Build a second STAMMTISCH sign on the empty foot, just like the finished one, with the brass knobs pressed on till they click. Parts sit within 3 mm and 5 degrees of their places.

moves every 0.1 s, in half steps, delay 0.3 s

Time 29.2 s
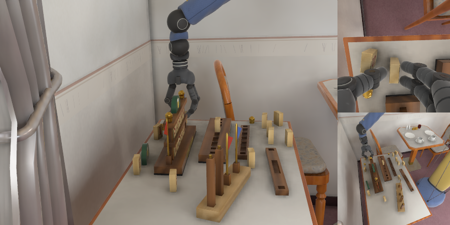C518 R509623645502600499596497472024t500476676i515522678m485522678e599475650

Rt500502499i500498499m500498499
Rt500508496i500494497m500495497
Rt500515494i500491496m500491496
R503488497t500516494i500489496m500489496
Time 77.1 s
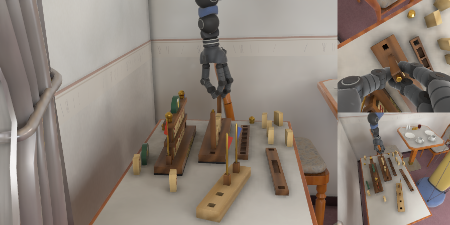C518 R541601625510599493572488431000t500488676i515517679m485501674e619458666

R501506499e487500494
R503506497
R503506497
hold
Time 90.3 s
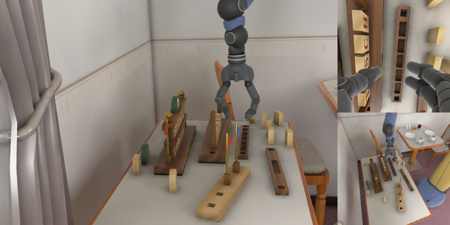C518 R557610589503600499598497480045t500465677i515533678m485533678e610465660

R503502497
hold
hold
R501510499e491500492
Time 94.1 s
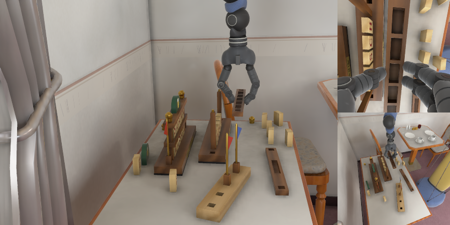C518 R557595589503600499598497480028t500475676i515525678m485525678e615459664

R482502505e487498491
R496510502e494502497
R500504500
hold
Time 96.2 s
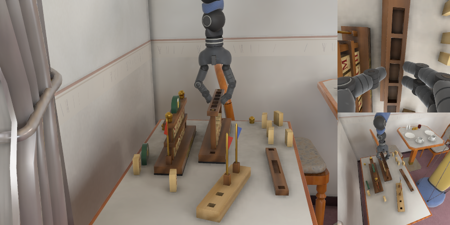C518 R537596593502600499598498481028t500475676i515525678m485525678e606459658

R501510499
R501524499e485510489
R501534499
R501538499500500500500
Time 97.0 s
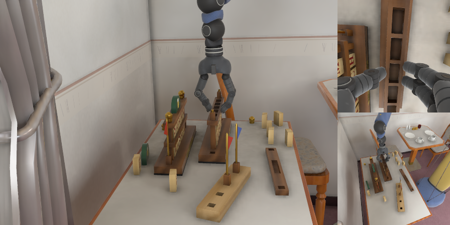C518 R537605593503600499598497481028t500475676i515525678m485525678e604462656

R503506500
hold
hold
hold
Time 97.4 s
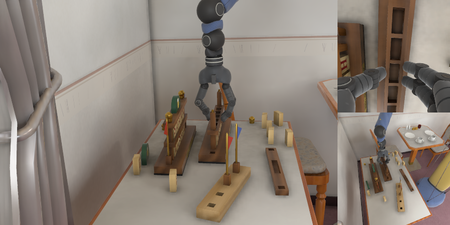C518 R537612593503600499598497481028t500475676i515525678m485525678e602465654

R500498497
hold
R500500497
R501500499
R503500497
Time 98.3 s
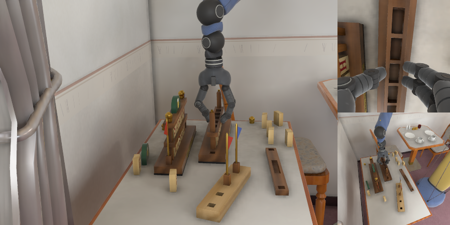C518 R537613593502600499598497481028t500475676i515525678m485525678e602466654

Rt500521492i500483494m500482494
Rt500507498i500494499m500494499
Rt500499500i500501500m500501500
Rt500498500i500502500m500502500
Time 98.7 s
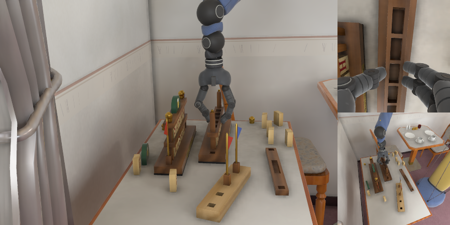C518 R537613593502600499598497481028t500475676i515525678m485525678e602466654

R501500499501500499500t500497500i500503500m500503500
Rt500497500i500503500m500503500
R503498497500500500500i500503500m500503500
Rt500498500i500501500
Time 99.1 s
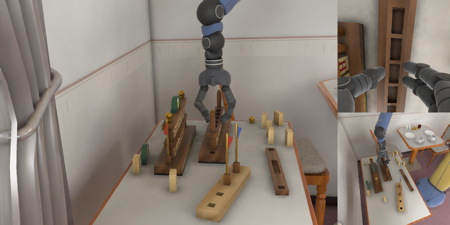C518 R537613593503600499598497481033t500473676i515528678m485528678e602466654

R504492498t500498500
R504476498
R508462497e509484508
R529460492500498500500e515482513
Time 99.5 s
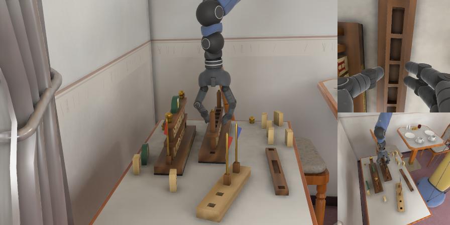C518 R537614593503600499598497481038t500470676i515530678m485530678e601466653

R556466483500496500500e526488521
R583480478500496500500e535500527
R598488473500494500500e537498528
R608498471501492499500e535504527
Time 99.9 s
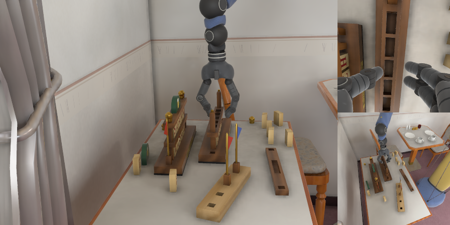C518 R539608592503600499598497481040t500468677i515530678m485531678e604463656

R606496470501492499500e534510523
R608496468500492497500i500501500e531508520
R609498470499494499500e532508518
R605500471500494500500e531510520
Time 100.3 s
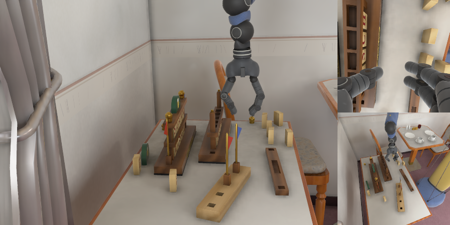C518 R562605586502600500599498486040t500468677i515530678m485531678e612463662

R601504473500494500500e523510513
R584522476500494497500e510516507
R560538482e503524503
R532538491
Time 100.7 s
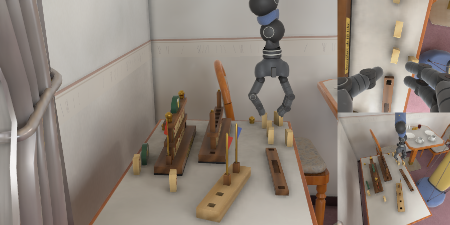C518 R585605580502600500600498491040t500468677i515531678m485531678e619464666

R514530497
R506516497e509516505
hold
hold
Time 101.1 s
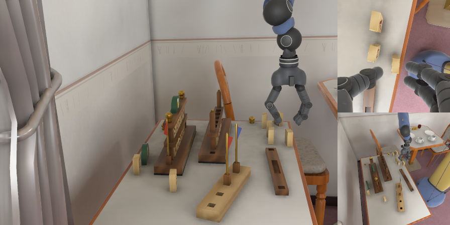C518 R596613578503600500600497493040t500468677i515531678m485531678e618468666

hold
R504508498500498503500t500504500i500496500m500495500
R506518500t500505500i500495500m500494500
R506526500t500505500i500495500m500494500
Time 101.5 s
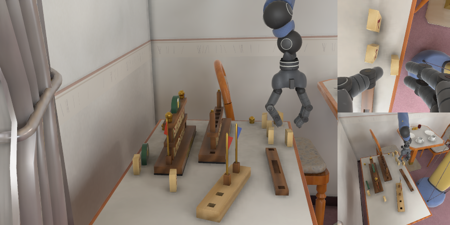C518 R597614578503600500600497493040t500468677i515531678m485531678e619470666

R504530498t500504500i500495500m500496500
R504526498t500503499i500497499m500497499
R501516499t500512496i500491497m500490497
R501506499t500504499i500497499m500496499
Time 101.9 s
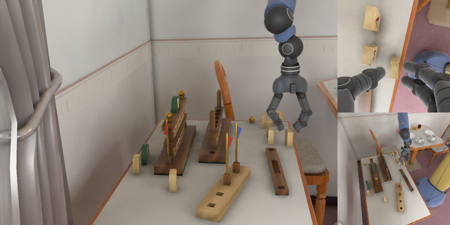C518 R597619578502600500600498494030t500473676i515526678m485525678e619472665

Rt500509497i500493498m500492498
Rt500494503i500503502m500504502
Rt500493503m500505502
Rt500495502m500503501
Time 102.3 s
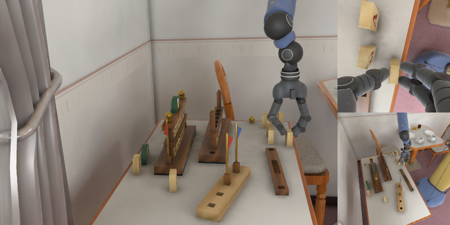C518 R597623578502600500600498494017t500481675i515520676m485519677e618475664

Rt500506498i500496499m500495498
Rt500503500i500499500m500498500
Rt500505500i500495500m500496500
Rt500503501m500497501
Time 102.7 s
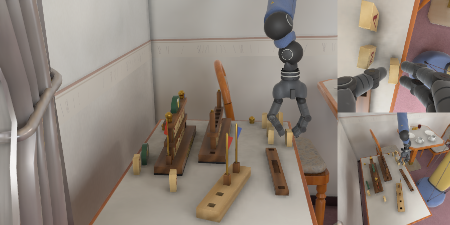C518 R597623578502600500600498494025t500475677i515523678m485522678e618475664

Rt500504500i500496500m500495500
Rt500502499i500499499m500498499
Rt500508497i500494498m500495498
Rt500514494i500490496m500491496
Rt500515494i500488496m500489496
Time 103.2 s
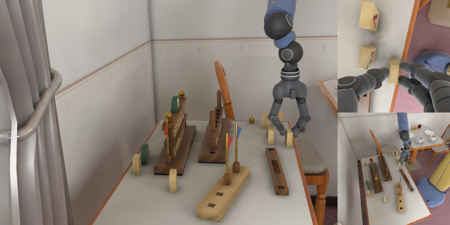C518 R597623578502600500600498494015t500481677i515519678m485518679e618475664

Rt500515494i500488496m500488496
R501482499
R501464499
R491442498
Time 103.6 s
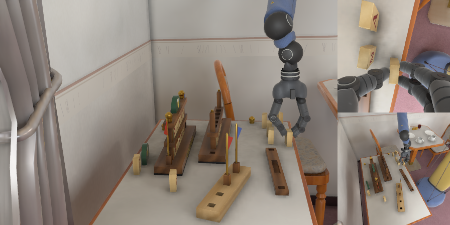C518 R597623578502600500600498494013t500482676i515518678m485517678e618475664

R477426495500502500500e509462511
R459424492
R439432490501504499500
R420448490501504499500
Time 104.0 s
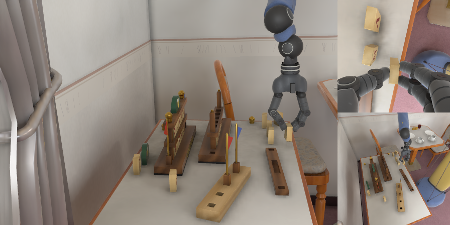C518 R596616578502600500600498494013t500482676i515518678m485517678e620472666

R407460489500504500500
R402470489500504500500e458480472
R400476488501506501500
R399478486501506501500
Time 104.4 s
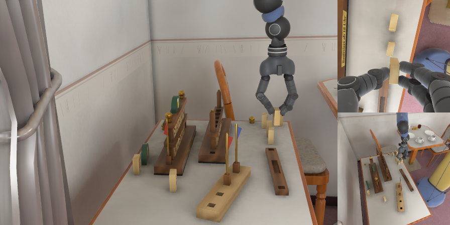C518 R586603576502600499600498492013t500482676i515518678m485517678e616465665

R402480486501504501500
R400480488501504501500e451490461
R400480488500504500500e453490460
R413486488500504503500e456496462
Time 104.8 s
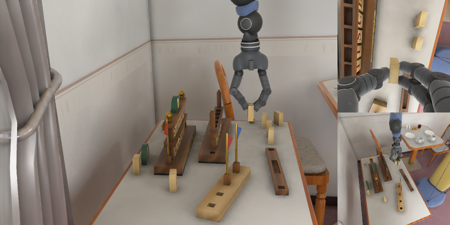C518 R564597574502600499599498488013t500482676i515518678m485517678e606462658

R429498489500504503500
R457510493
R481516497
R497514497
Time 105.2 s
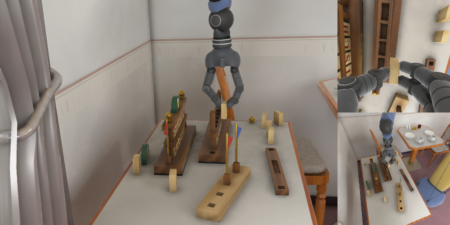C518 R539594572503600499599497485013t500482676i515518678m485517678e596459649

R501504499
hold
hold
R501498499
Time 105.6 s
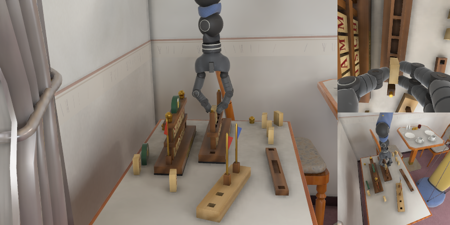C518 R533597571502600499599497484013t500482676i515518678m485517678e592461645

R500502497501500496500
R497506497501502493500
R497506497
R500506497
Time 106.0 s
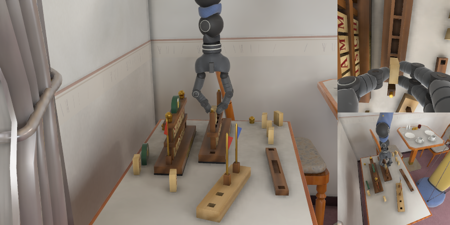C518 R533597571502600499599498484013t500482676i515518678m485517678e592461645

R503506497
R503506497
R503506497
R501506499
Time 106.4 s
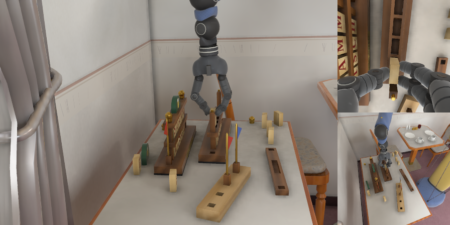C518 R532599571505600499598495483013t500482676i515518678m485517678e590462643

R503506500
R503506500
R503506500
R503504497
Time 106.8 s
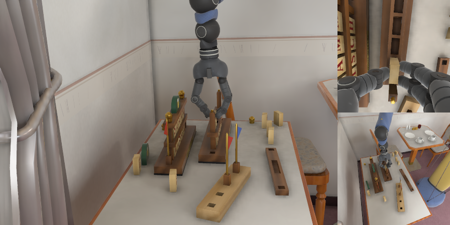C518 R532602571505600499598495483013t500482676i515518678m485517678e590463642

R503502497
hold
hold
R501498499
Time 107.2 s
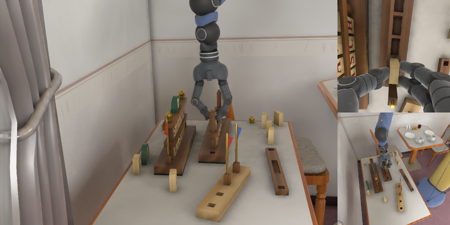C518 R532603571505600499598495483013t500483676i515518678m485517678e590464642

hold
hold
hold
R501496499
Rt500514494m500488495
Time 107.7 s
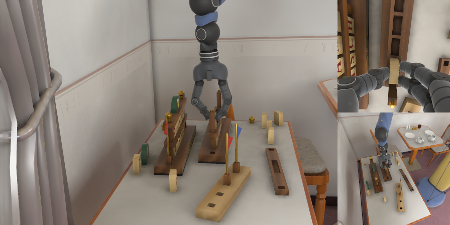C518 R532603571505600499598495483013t500483676i515518678m485517678e589464642

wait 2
Rt500512495i500490496m500490496
Rt500505499i500496499m500496499
Rt500499500i500501500m500501500
Rt500498500i500502500m500502500
Rt500497500i500503500m500503500
Rt500496500i500504500m500504500
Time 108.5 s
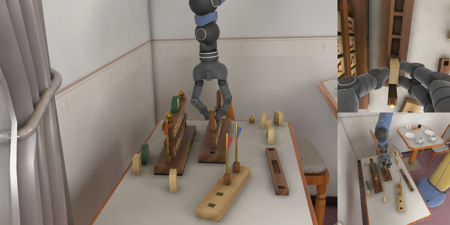C518 R532603571505600499598495483014t500482677i515518678m485518678e589464642

Rt500495500i500505500m500505500
Rt500496500i500503500
Rt500497500
hold
R504496498
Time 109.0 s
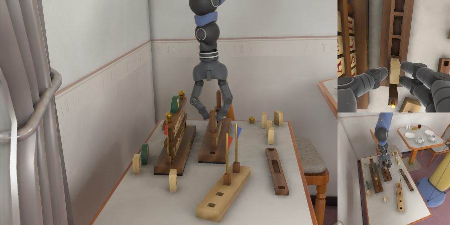C518 R532603571505600499598495483023t500477677i515523678m485522678e589464642

R504484498
R503468497
R491440492
R478418485
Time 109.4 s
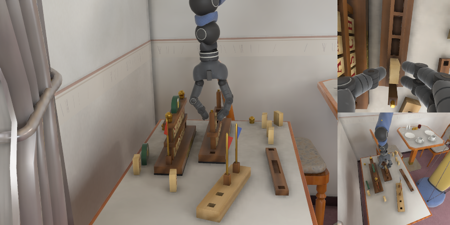C518 R532603571505600499598495483028t500474677i515524678m485524678e590464642

R456418471501498499500
R434432456501496499500e454468450
R417454449500494500500e445478433
R410472448e443490429
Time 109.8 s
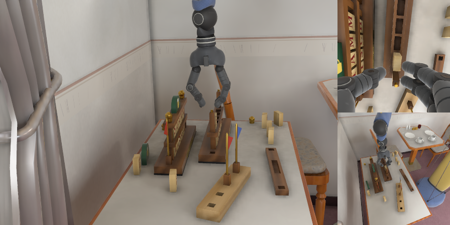C518 R528589569505600499598495483028t500474677i515524678m485524678e590460643

R410484448501496501500e441500419
R407488445500494503500e442500415
R410494445500494503500
R407494445502494504500
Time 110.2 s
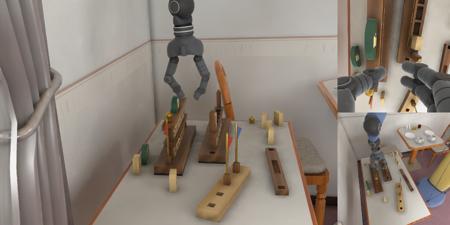C518 R512582560506600499599494486028t500474677i515524678m485524678e579454630

R410508445502494504500
R413522445
R424542453500496503500
R436558460
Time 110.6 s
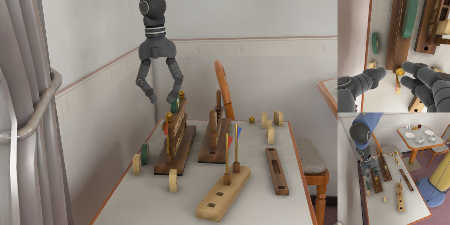C518 R489581547505600500599495491028t500474677i515524678m485524678e567454610

R455578475500498506500
R474592484500498506500e483564436
R490594493
R498584496
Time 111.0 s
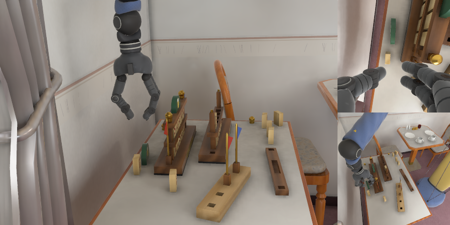C518 R474589538505600500600495493028t500474677i515524678m485524678e558462588

R504564501
R506542500
R506520500
hold
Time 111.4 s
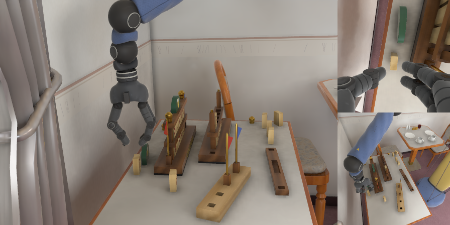C518 R469611535504600500600496494028t500474677i515524678m485524678e556474578

R503496500500500500500
hold
hold
R503498500
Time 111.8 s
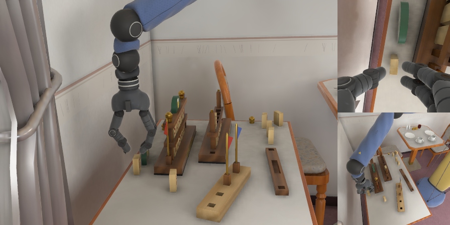C518 R469615535503600500600497494028t500474677i515524678m485524678e556478577

hold
R504498501
hold
hold
hold
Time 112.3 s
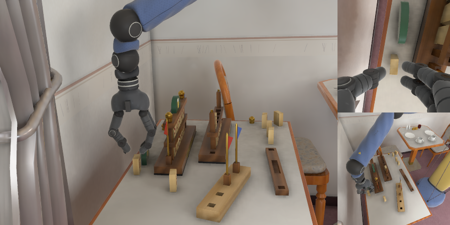C518 R469615535503600500600497494028t500474677i515524678m485524678e556478577

R503508500
R504520501
R504530501
R503532500
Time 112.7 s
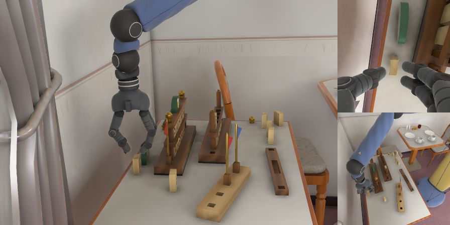C518 R469615536503600500600497494028t500474677i515524678m485524678e556478577

R504526498
R504518498
hold
hold
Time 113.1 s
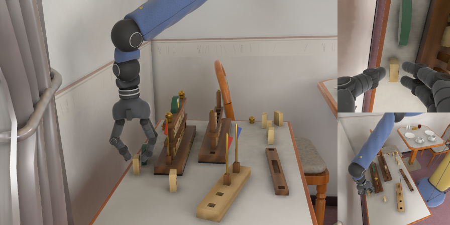C518 R470622536503600500600497494028t500474677i515524678m485524678e556483574

hold
hold
hold
R503496497
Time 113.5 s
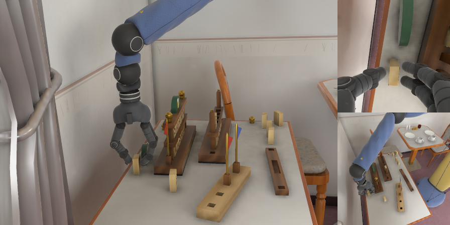C518 R470624536503600500600497494028t500474677i515524678m485524678e557485574

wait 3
Rt500505500i500495500m500495500
hold
Rt500505500i500495500m500495500
Rt500505500i500495500m500495500
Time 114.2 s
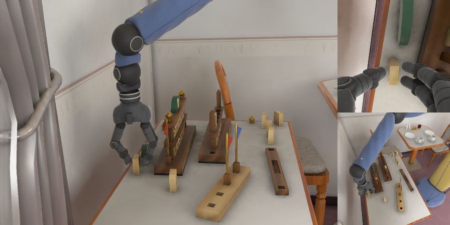C518 R470624536503600500600497494028t500474677i515524678m485524678e557485574

Rt500505500i500495500m500495500
Rt500501500i500495500m500495500
Rt500504498i500497499m500497499
Rt500510496i500494497m500494497
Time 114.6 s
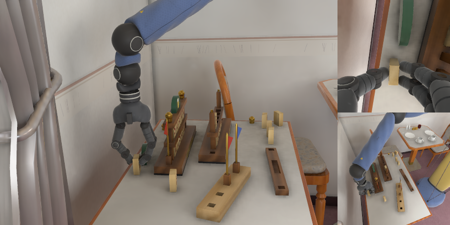C518 R470624536503600500600497494016t500480677i515518678m485519678e557485574

Rt500516493i500490495m500490495
Rt500516493i500489495m500489495
R503486497i500488496m500488496
R504468498t500515494
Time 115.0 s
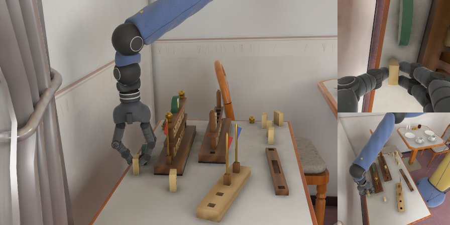C518 R470624536503600500600497494014t500481677i515517678m485517678e557485574

R503444500
R504418498
R504400498
R506394500500500500500
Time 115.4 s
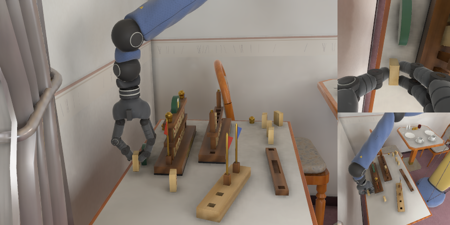C518 R470620536503600500600497494013t500482676i515517678m485517678e557483575

R504392501
R506392500e499440513
R517396508e503440524
R533402520501502499500e513446545
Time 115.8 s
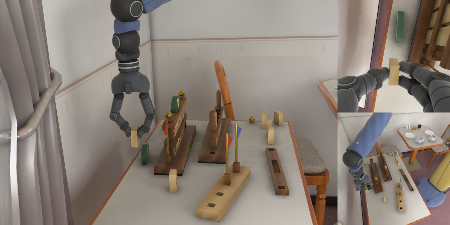C518 R470599536502600500600498494013t500482676i515517678m485517678e557470583

R553416534e524454568
R567436545500504497500e532462578
R578456554500506497500e538450578
R583474557e542460579
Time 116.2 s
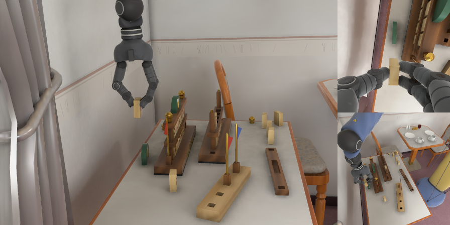C518 R475578539501600500600499493013t500482676i515517678m485517678e559456593

R589488557500504497500e546484583
R589498560500506497500e549498583
R589504560500506497500
R589504560499506499500
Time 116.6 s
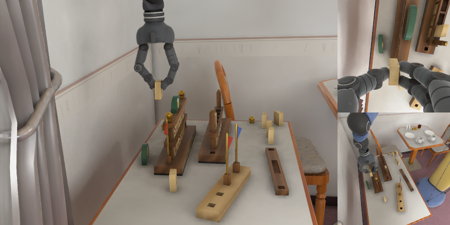C518 R492570551502600500600498491013t500482676i515517678m485517678e568445612

R589506560499506499500
R586512560501504499500
R583524557501504499500e555518564
R579540553500504497500
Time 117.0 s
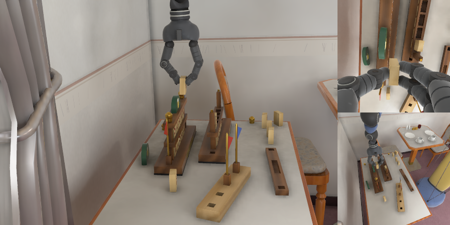C518 R511571565502600499599498486013t500482676i515517678m485517678e581445632

R570556545500504497500
R557574536499504499500
R537578525500504500500
R520574513
